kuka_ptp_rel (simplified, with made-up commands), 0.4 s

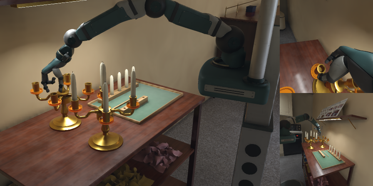R joints -22 61 58 30 12, 736 298 998, -13 8 -99, 97 21 -11, 26, tips 15 18 124, 15 75 126, 6 44 74. Torso joints 735. Base. Camera -34 1277 1503, 33 -86 -40, -93 -36 2

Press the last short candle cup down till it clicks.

PTP_REL {A1 0.15, A2 0.63, A3 -1.29, A4 1.14, A5 3.35}
GRIP(26.2)
